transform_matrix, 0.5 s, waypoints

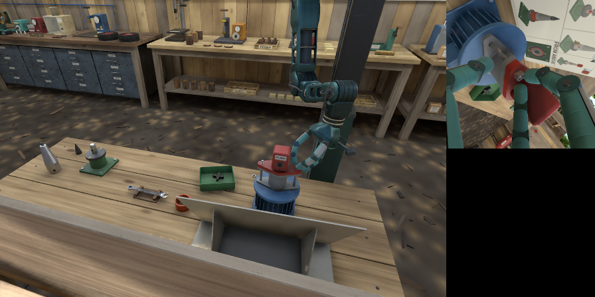R -9 401 210, 47 50 -72, 50 52 69, 33, tips 0 -47 153, 12 7 152, -12 7 152. Base. Camera 3 1066 692, 29 -78 -56, -94 -34 -1
matrix: -0.722 0.504 0.474 -0.009 0.692 0.517 0.504 0.401 0.009 0.692 -0.722 0.210; gripper: 0.033; thumb: 0.000 -0.047 0.153; index: 0.012 0.007 0.152; middle: -0.012 0.007 0.152
base: 0.000 0.000 0.000

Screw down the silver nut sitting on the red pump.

matrix: -0.476 0.634 0.609 -0.012 0.880 0.343 0.330 0.404 0.001 0.693 -0.721 0.203; gripper: 0.032; index: 0.010 0.006 0.152
